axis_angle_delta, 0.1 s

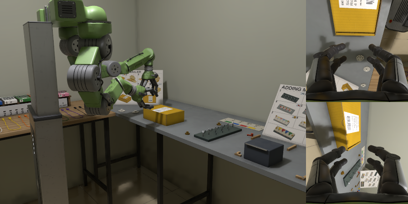R 488 72 166, 87 15 -47, 46 7 88, 54, tips 18 -35 146, 18 35 147, -18 35 147, -18 -35 147. L 596 318 162, -1 -1 -100, -99 -17 1, 55, tips 18 36 146, 18 -36 147, -18 -36 147, -18 35 146. Base. Camera -270 -1326 510, 47 86 -22, 88 -48 -1

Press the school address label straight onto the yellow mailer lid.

right position: 0.0 0.0 0.0; rotation: 0.86 -0.45 -0.22 0.1; gripper: 5.4; thumb: 0.1 0.1 0.1; index: 0.0 0.0 0.0; middle: 0.0 0.0 0.1; ring: 0.0 0.0 0.1
left position: -1.0 4.6 1.2; rotation: 0.39 -0.92 0.00 0.6; gripper: 5.5; thumb: 0.0 0.1 0.0; index: 0.0 0.0 0.0; middle: 0.0 0.0 0.0; ring: 0.0 0.0 0.0
base: 0.0 0.0 0.0
